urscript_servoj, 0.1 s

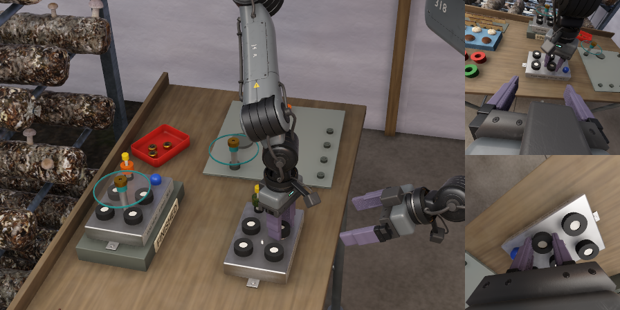R joints 67 25 -113 93 -58 -22 -148, 376 -124 61, 0 0 -100, 84 54 0, 38. L joints 23 41 -109 120 52 -30 21, 278 11 162, 66 -56 -50, -64 -77 0, 94. Torso joints 638. Base. Camera 798 893 1111, -24 -75 -61, -94 33 -5
servoj([1.1632, 0.4431, -1.9662, 1.6156, -1.0073, -0.3883, -2.5806]) # right
rq_move(151) # right
servoj([0.3973, 0.7215, -1.8979, 2.0878, 0.9080, -0.5240, 0.3748]) # left
rq_move(0) # left
set_torso([0.638])
set_base([0.000, 0.000, 0.0000])

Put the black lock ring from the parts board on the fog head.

servoj([1.1337, 0.4525, -1.9271, 1.6072, -1.0257, -0.4073, -2.4197]) # right
rq_move(255) # right
servoj([0.3971, 0.7222, -1.8981, 2.0897, 0.9087, -0.5246, 0.3735]) # left
set_base([0.000, 0.000, -0.0002])
